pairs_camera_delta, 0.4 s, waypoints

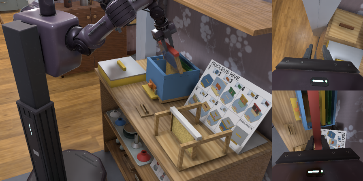R 167 -219 1401, 33 73 60, 88 -47 9, 23. L -126 -425 1932, 32 66 68, 57 44 -69, 34. Base. Camera 900, 1 -85 -53

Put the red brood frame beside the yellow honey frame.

R: position x=-28 y=-38 z=+76 rotation rx=+0.9 ry=+1.1 rz=-1.1 grip=-23 | L: position x=+0 y=+0 z=+0 | base forward=+0 left=+0 turn_left=+0.0
